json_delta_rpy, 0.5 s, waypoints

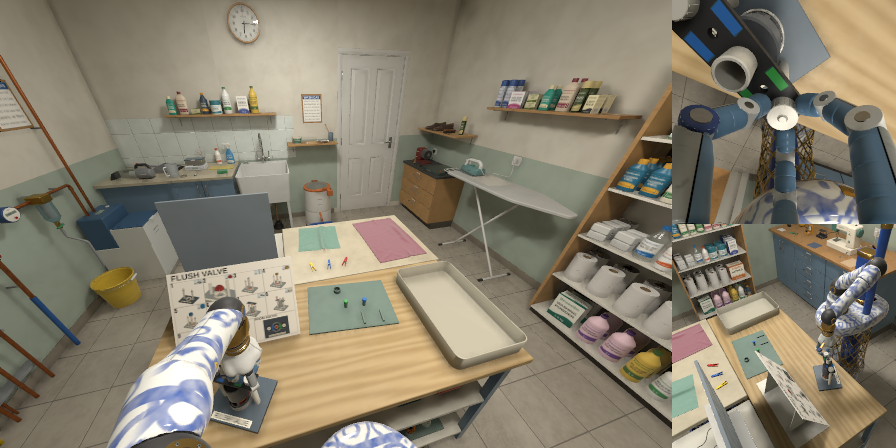R 381 273 973, 0 1 -100, -6 -100 -1, 24, tips 0 -21 147, 18 9 147, -16 11 147. Base. Camera 27 128 1624, 83 -22 -51, -25 -97 0

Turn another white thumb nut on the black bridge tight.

{"arm": {"position": {"x": 0.1, "y": 0.2, "z": 1.6}, "rotation": {"roll": 0.0, "pitch": 0.0, "yaw": 7.1}, "grip": 0.22, "thumb": {"thumb_x": 0.0, "thumb_y": -4.3, "thumb_z": -0.1}, "index": {"index_x": 2.3, "index_y": 1.6, "index_z": 0.0}, "middle": {"middle_x": -3.2, "middle_y": 2.1, "middle_z": 0.0}}, "base": {"forward": 0.0, "left": 0.1, "turn_left": 0.0}}
